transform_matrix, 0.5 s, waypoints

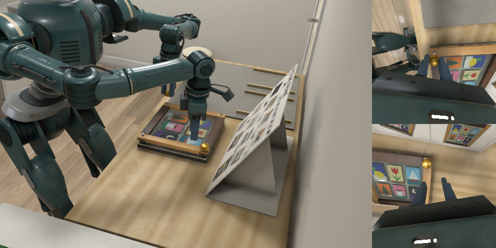R 529 13 912, -2 3 -100, 56 -82 -4, 37. L 300 216 890, 0 0 -100, 100 -2 0, 24. Base. Camera 994 -842 1504, -43 75 -51, 84 53 7
right matrix: 0.825 0.565 -0.022 0.529 0.565 -0.824 0.034 0.013 0.001 -0.041 -0.999 0.912; gripper: 0.037
left matrix: 0.022 1.000 -0.005 0.300 1.000 -0.021 0.002 0.216 0.001 -0.005 -1.000 0.890; gripper: 0.024
base: 0.000 0.000 0.000

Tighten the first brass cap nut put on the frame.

right matrix: 0.809 0.588 -0.021 0.550 0.588 -0.808 0.031 0.046 0.001 -0.037 -0.999 0.883
left matrix: 0.022 1.000 -0.005 0.300 1.000 -0.022 0.000 0.216 0.000 -0.005 -1.000 0.891; gripper: 0.001
